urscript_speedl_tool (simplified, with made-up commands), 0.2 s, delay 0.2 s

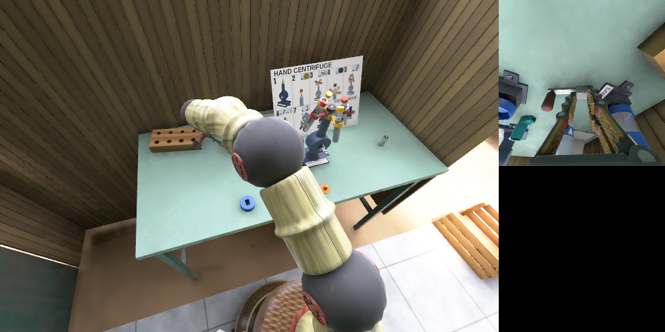R -85 687 603, 31 90 30, -71 1 71, 21. Base. Camera 716, 0 81 58, 100 0 0

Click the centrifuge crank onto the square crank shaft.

speedl(in_tool([-0.059, -0.015, -0.128, -0.39, 0.20, 0.23]), a=5)
rq_move(229)
set_base([0.000, 0.000, 0.00])
